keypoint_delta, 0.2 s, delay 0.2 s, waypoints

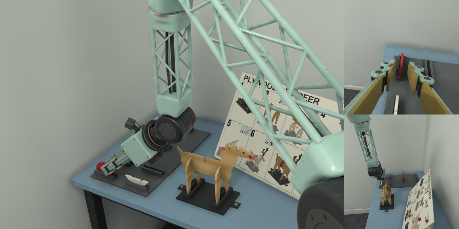R -254 792 1169, -65 64 41, 54 0 84, 33. Camera 845, -4 47 88, 100 8 0

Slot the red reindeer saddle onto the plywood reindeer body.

R498506500507500511494499491
